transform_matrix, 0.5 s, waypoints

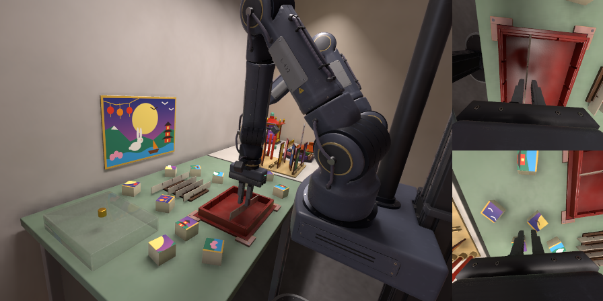R 440 -131 118, 0 1 -100, 0 100 1, 14. L 323 126 56, 0 1 -100, 100 7 0, 14. Base. Camera 27 704 404, 53 -80 -27, -81 -58 10
right matrix: -1.000 -0.002 0.000 0.440 -0.002 1.000 0.005 -0.131 0.000 0.005 -1.000 0.118; gripper: 0.014
left matrix: -0.065 0.998 0.002 0.323 0.998 0.065 0.005 0.126 0.005 0.002 -1.000 0.056; gripper: 0.014
base: 0.000 0.000 0.000

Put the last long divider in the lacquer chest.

right matrix: -1.000 -0.002 0.000 0.440 -0.002 1.000 0.004 -0.130 0.000 0.004 -1.000 0.118
left matrix: -0.073 0.997 0.000 0.418 0.997 0.073 0.005 0.135 0.005 0.001 -1.000 0.087
